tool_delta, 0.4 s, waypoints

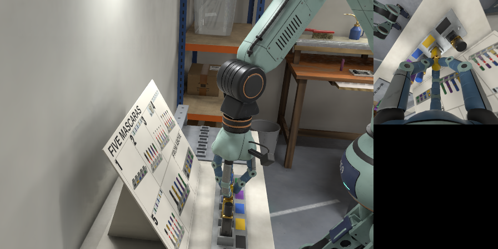R 115 459 689, 0 100 0, -99 0 -16, 12, tips 0 -13 146, 13 7 146, -13 8 146. Base. Camera 559, 2 41 91, 100 -4 0

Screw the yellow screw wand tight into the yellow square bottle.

R500501501499500606488t500512494i483492490m517490489 B500500500
